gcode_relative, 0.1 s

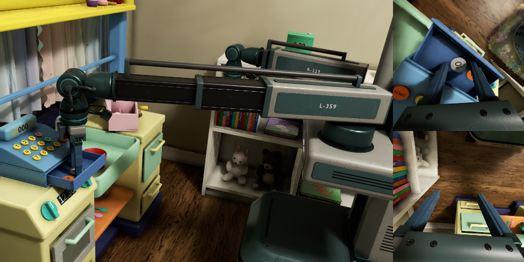R 451 -260 73, 0 0 -100, 0 100 0, 80. L 737 415 72, 0 0 -100, -69 72 0, 45. Camera 242 1170 590, 21 -89 -40, -96 -27 10

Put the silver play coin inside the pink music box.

T2 G91 G1 X0.0 Y0.0 Z0.0 A0.0 B0.0 C0.0 S26.3
